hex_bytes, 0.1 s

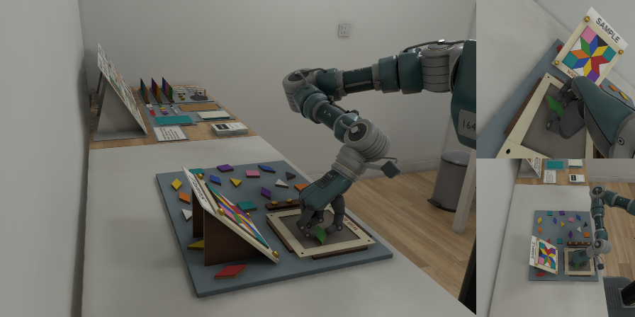R 181 449 705, 2 100 -5, -95 0 -32, 12, tips 18 28 107, 18 65 108, 6 45 65, -10 42 58, -22 41 52. Base. Camera 1287, 1 37 93, 100 -2 0

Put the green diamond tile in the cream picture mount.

800802810800800800FFF800800800800800800800800800800800800800800800800800800
